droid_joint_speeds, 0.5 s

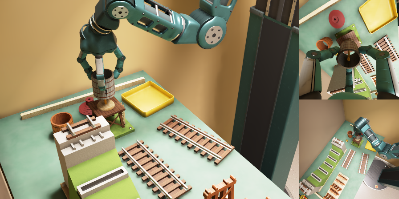R joints 8 15 110 -29 -95 -141, 471 -110 178, 0 0 -100, -54 84 0, 56, tips 0 -36 151, 31 18 152, -31 18 152. Torso joints 777. Base. Camera 790 679 726, -41 -69 -60, -85 52 -2

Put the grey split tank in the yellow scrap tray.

[0.07, 0.06, 0.43, -0.06, -0.43, -0.25, 0.72, 0.000, -0.004, 0.002, 0.002, 0.000, 0.000, -0.002, 0.000, 0.000, 0.000, 0.000, 0.000, 0.000]
